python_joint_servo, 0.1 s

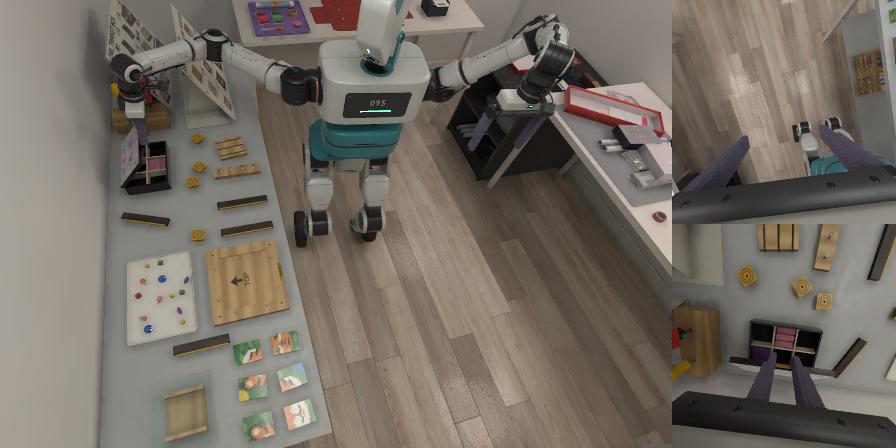R joints 90 132 -78 88 -95 95 -142, 59 -739 169, 2 -14 -99, 99 12 0, 28. L joints -18 140 48 89 139 -106 35, 379 277 425, 0 0 -100, 0 -100 0, 128. Torso joints 313. Base. Camera 1001 -331 1121, -50 16 -85, 14 98 10
right.servo_j([1.563, 2.303, -1.358, 1.536, -1.663, 1.665, -2.474])
right.gripper.move(0.028)
left.servo_j([-0.312, 2.444, 0.844, 1.545, 2.419, -1.845, 0.613])
left.gripper.move(0.128)
torso.move(0.313)
base.move(0.000, 0.000, 0.000)

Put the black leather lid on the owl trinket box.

right.servo_j([1.596, 2.354, -1.462, 1.614, -1.638, 1.629, -2.440])
right.gripper.move(0.023)
left.servo_j([-0.313, 2.447, 0.845, 1.543, 2.421, -1.847, 0.615])
torso.move(0.312)
